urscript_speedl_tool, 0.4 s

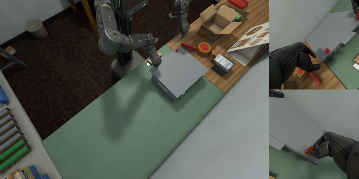R 157 804 493, 9 99 -5, 61 -9 -79, 0, tips 14 32 104, 14 44 106, 5 38 53, -9 36 47, -18 35 42. L 332 744 705, 0 100 0, -53 0 85, 13, tips 13 -21 104, 13 -58 105, 5 -36 62, -8 -34 56, -18 -33 50. Base. Camera 951, 0 94 35, 100 1 0

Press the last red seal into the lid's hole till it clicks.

speedl(in_tool([0.001, 0.000, 0.017, 0.06, 0.00, -0.13]), a=5) # right
rq_move(255) # right
set_thumb([0.000, 0.000, 0.000]) # right
set_index([0.000, 0.000, 0.000]) # right
set_middle([0.000, 0.000, 0.000]) # right
set_ring([0.000, 0.000, 0.000]) # right
set_little([0.000, 0.000, 0.000]) # right
speedl(in_tool([0.000, 0.000, 0.000, 0.00, 0.00, 0.00]), a=5) # left
rq_move(213) # left
set_thumb([0.000, 0.000, 0.000]) # left
set_index([0.000, 0.000, 0.000]) # left
set_middle([0.000, 0.000, 0.000]) # left
set_ring([0.000, 0.000, 0.000]) # left
set_little([0.000, 0.000, 0.000]) # left
set_base([0.000, 0.000, 0.000])
